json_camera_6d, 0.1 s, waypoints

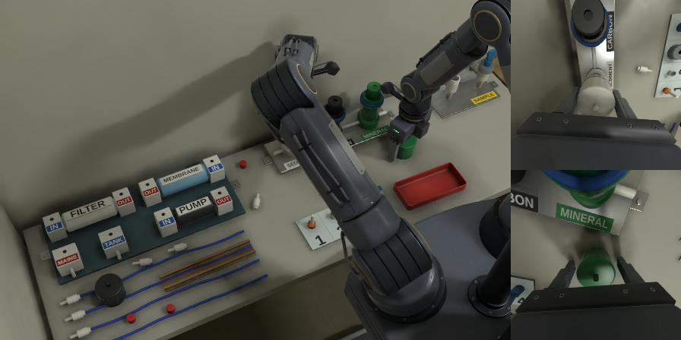R 375 -61 1619, 1 60 80, 71 -57 42, 79. L 93 -119 1534, 0 60 80, 27 77 -58, 62. Base. Camera 1281, 0 -60 -80
{"right": {"position": [0.375, -0.061, 1.619], "rotation": [-0.703, -0.566, 0.430, 0.711, -0.567, 0.416], "gripper": 0.079}, "left": {"position": [0.093, -0.119, 1.534], "rotation": [0.963, -0.218, 0.158, 0.269, 0.771, -0.577], "gripper": 0.062}, "base": [0.000, 0.000, 0.000]}

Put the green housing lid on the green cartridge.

{"right": {"position": [0.375, -0.062, 1.618], "rotation": [-0.704, -0.567, 0.429, 0.711, -0.567, 0.417], "gripper": 0.040}, "left": {"position": [0.094, -0.119, 1.534], "rotation": [0.963, -0.219, 0.156, 0.269, 0.770, -0.578], "gripper": 0.072}, "base": [0.000, 0.000, 0.000]}
